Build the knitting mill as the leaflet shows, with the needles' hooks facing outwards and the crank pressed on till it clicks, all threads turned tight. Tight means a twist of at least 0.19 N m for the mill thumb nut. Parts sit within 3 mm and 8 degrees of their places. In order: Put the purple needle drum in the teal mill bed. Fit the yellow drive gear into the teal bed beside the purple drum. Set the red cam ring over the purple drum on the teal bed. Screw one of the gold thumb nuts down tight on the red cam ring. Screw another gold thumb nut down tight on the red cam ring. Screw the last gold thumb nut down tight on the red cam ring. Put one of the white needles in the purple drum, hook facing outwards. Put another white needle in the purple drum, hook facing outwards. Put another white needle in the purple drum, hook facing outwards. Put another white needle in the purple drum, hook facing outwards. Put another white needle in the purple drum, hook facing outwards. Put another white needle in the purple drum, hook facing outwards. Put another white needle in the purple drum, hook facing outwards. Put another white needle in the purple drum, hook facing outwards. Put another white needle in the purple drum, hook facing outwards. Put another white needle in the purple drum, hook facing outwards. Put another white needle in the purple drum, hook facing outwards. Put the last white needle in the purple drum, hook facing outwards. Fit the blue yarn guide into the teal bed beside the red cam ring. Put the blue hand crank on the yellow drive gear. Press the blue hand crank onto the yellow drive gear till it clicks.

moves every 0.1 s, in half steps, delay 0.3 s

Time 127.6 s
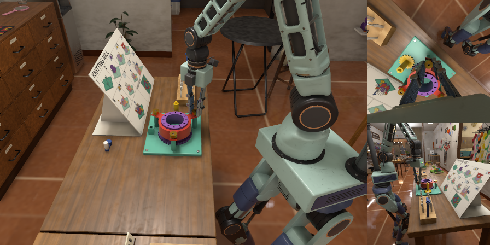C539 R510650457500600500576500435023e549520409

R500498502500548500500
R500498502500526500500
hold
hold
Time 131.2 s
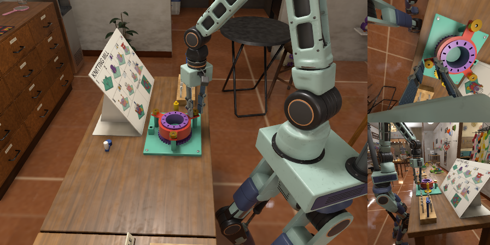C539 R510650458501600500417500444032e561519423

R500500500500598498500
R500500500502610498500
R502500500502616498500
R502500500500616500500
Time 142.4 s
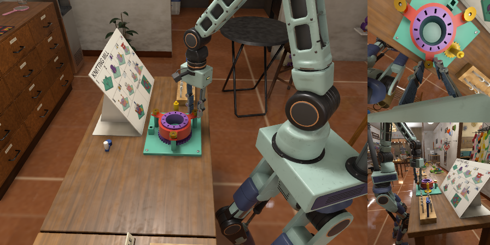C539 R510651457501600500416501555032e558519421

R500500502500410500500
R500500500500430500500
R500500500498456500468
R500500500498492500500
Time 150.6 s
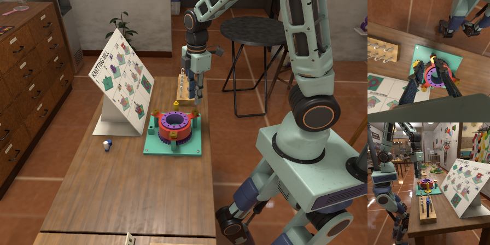C539 R509638464500600500554500416029e552518407

R483484613500392500500
R483484615500392502500
R481484615500392502500
R483482615502390502500
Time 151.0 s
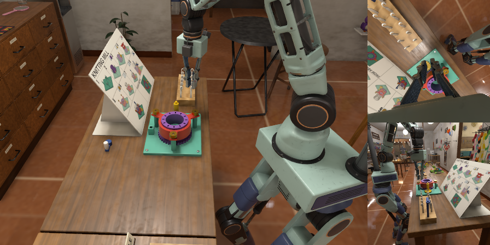C539 R505635484501600499594499466014e545523419

R481482615502390502500
R483482613502392502500
R482484603502402502500
R485486591502412502500
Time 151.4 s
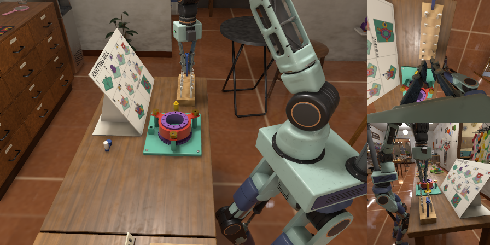C539 R501631509501600499590500544014e541533437

R486492575502428502500
R488502561502444502500
R491526545502458502500
R494550530502472500500
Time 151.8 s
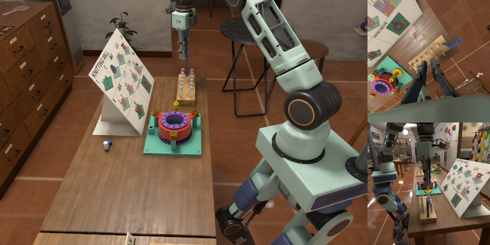C539 R498627531501600499537501593014e540548456

R497568516502486500500
R496574504
R500558498
R500538498
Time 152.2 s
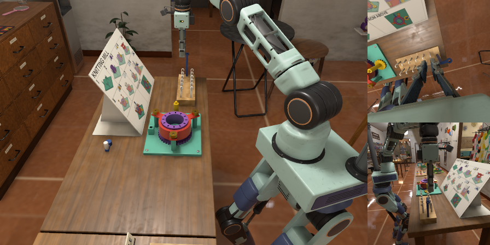C539 R496633541501600499505501600014e539562466

R500516500
hold
hold
hold
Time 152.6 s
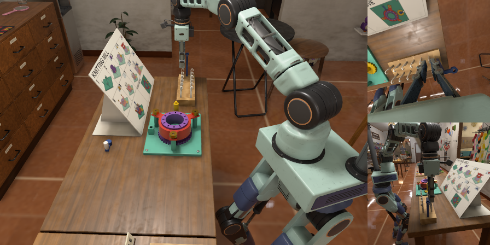C539 R496645542500600500503500600014e539564467

hold
R500508502
R500516502
R500530500
R500538500
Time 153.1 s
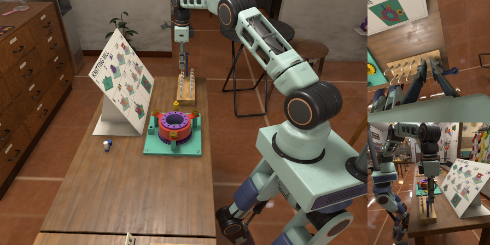C539 R496646542500600500503500600014e539564466

R500534500
R500524500
hold
hold
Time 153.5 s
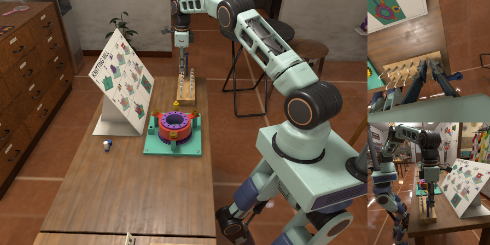C539 R496653542500600500503500600014e538566467

hold
R500500500500500500486
hold
hold
hold
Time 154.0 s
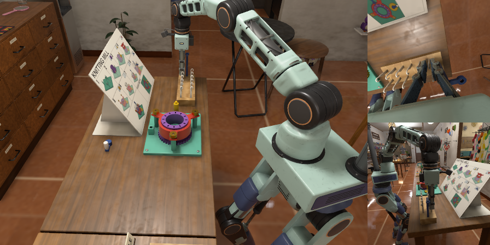C539 R496655542500600500503500600014e538566468

hold
hold
hold
hold
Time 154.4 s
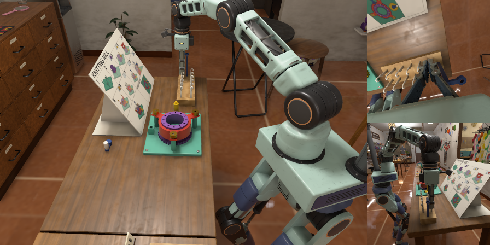C539 R496655542500600500503500600003e538567468

R500486500
R500468500
R500442500
R500424498498498500500
R498416492498492500500
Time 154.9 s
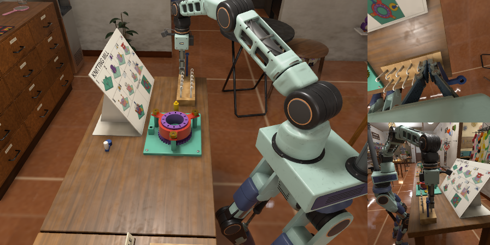C539 R496654542500600500503500600002e538566467

R497424482500484500500
R494448464500470500500
R491468446500456500500
R487486425500438498500
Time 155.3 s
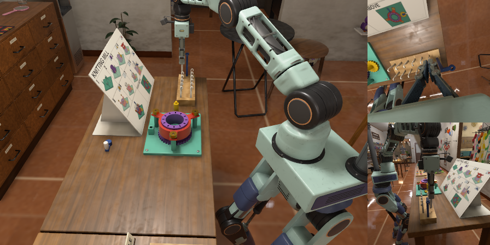C539 R496639542500600500500500600002e539562466

R484492405500422498500
R479492385498404500500
R478490373498394500500
R478490365498388500500
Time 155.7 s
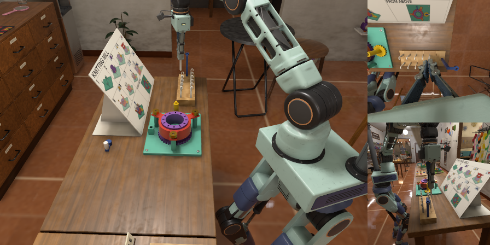C539 R494631530500600500469500595002e541549458

R478490365498388500500
R478492365498386500500
R478492365498386500500
R478492371498392500500
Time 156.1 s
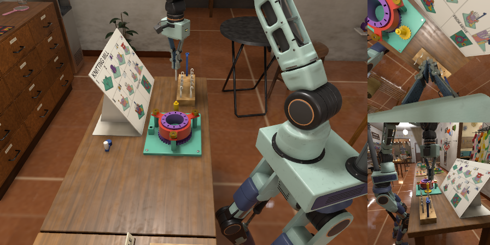C539 R490629504500600500411500546002e547533443

R479492377498398498500
R482492399498414500500
R485496417498428500500
R490514436498446500500
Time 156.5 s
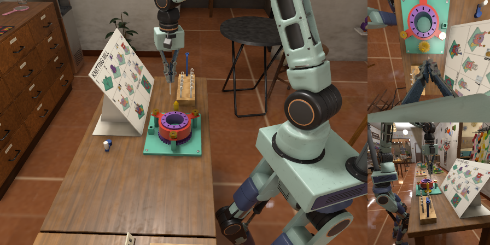C539 R485627475500600501407500464002e553524431

R491534454498462500500
R494540474498478500500
R497532490498492500500
R500518498
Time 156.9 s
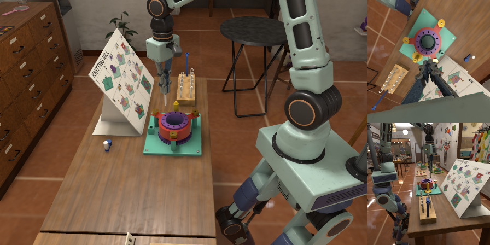C539 R482627456501600501439501421002e555521426

R500506500
hold
hold
hold
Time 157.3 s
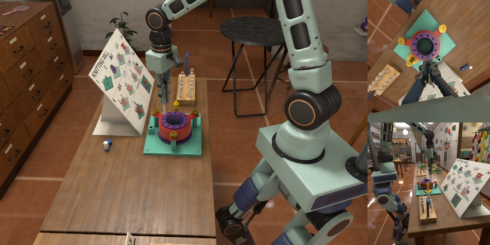C539 R482634452501600499448500415002e553522427

R502502504
R502504506
R502508504
R500510502
hold
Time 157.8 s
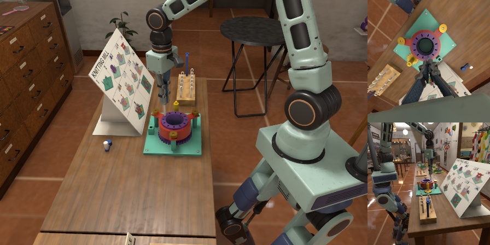C539 R482635453501600499448500415002e553522427

R500502500
hold
hold
hold
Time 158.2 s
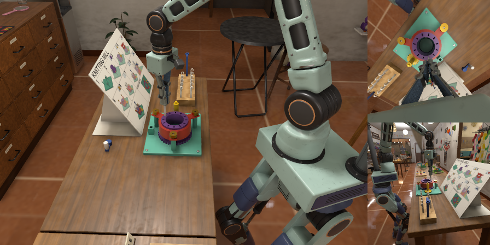C539 R482636453501600499448500415002e553523428

R500506500
R500516500
R500528500
R500532500
R500528500
R500520500
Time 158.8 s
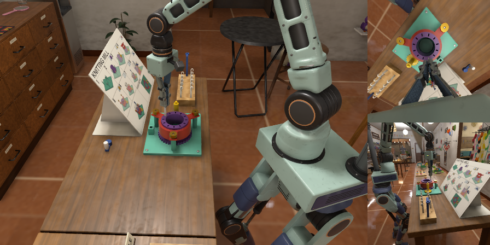C539 R482638453501600499447500415002e552523428

R500510500
R500502500500500500510
R500502500500500500503
hold
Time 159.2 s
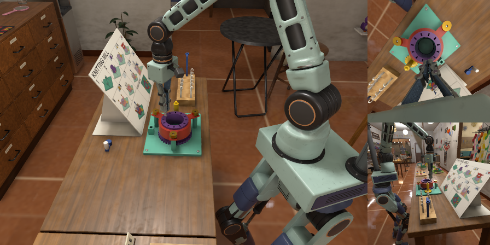C539 R482644453501600499448500415002e550525430

hold
hold
hold
hold
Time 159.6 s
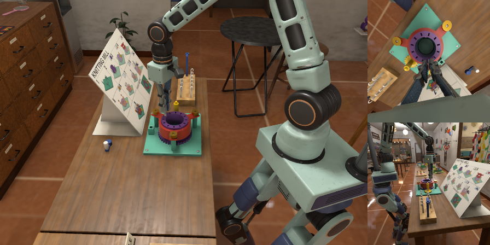C539 R482644453501600499448500415008e550525431

hold
hold
hold
R500496500
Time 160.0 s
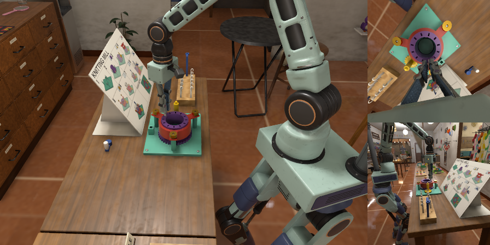C539 R482644453501600499448500415008e550525431

R500486500
R500470500
R500446502
R502430506500506500500
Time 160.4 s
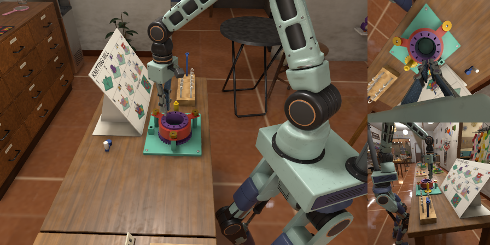C539 R482643453501600499448500415008e550525430

R505438522500520500500
R508460540500536498506
R510484562500554498500
R514504575500568498500
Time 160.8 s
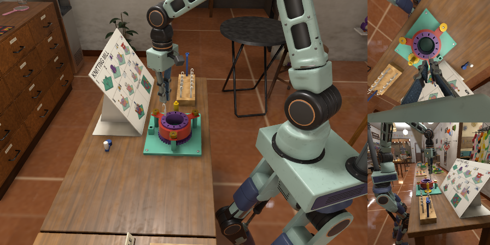C539 R482631454500600499444500417008e554522427

R520516593500586500500e490518535
R522518607502600500500e486524541
R525518619502608498500
R525520623502614498500
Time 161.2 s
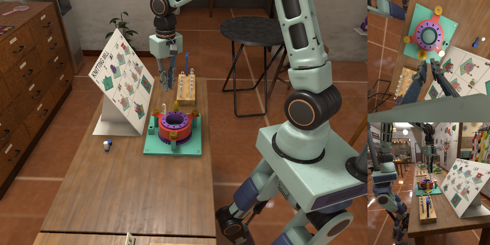C539 R485629468501600499414500448014e554523429

R523520621502614500500
R525520623502616500500
R525520621502612500500
R523520619502610500500
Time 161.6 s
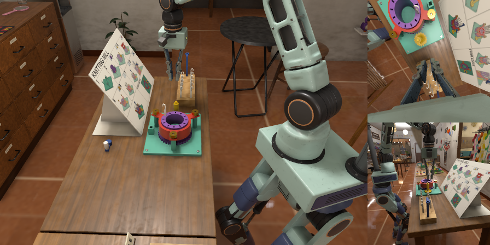C539 R490633494501600499404501528014e550529438

R520516605502598500500
R517516587502582500500
R514522569504564500500
R511536551502548500500
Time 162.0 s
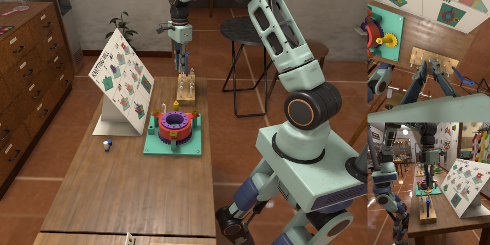C539 R495637520500600499456501590014e544541451

R506554530502528500500
R503570514502512500500
R498560502
R500540500500500500486
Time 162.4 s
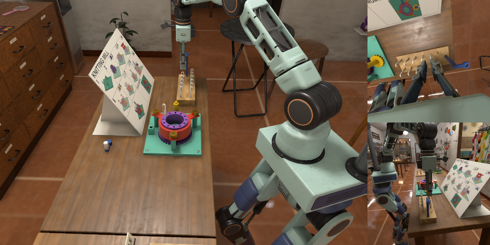C539 R498643533500600499499501600014e540552459

R500518500
hold
hold
R500500498
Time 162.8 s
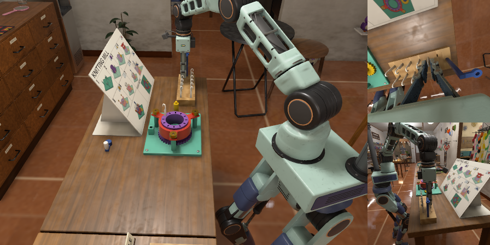C539 R498654534501600499502501600006e538558462

hold
hold
hold
R500488500
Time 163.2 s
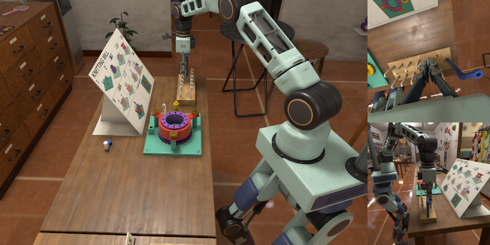C539 R498655534500600499502501600002e538558462

R500472500
R498448498
R496432496500498500500
R489436483500486500500
R480450469500472500500
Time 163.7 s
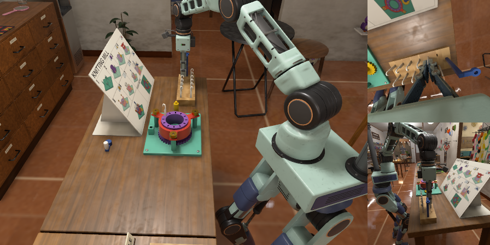C539 R498652534501600499502501600002e539557462

R469468450500456500500
R462478432500444500500
R457480410500428500500
R456478396500414500500
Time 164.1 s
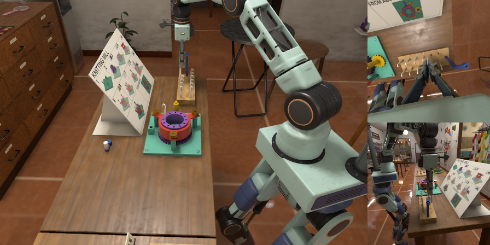C539 R495639530500600500492500600002e540551458

R461476382500404500500
R467476376500400498500
R476474371500398498500
R486476373498400500500
